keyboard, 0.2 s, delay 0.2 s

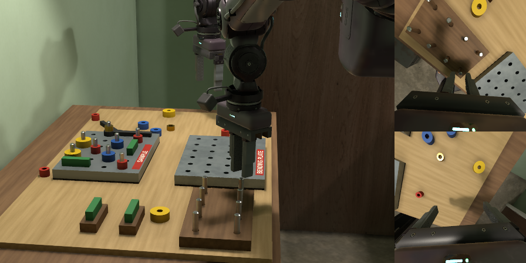R 32 404 1583, 0 100 0, -40 0 92, 110. L 85 434 1045, 0 100 0, -54 0 84, 24. Base. Camera 523, 0 33 94, 100 0 0

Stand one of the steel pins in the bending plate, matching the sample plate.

L> f12
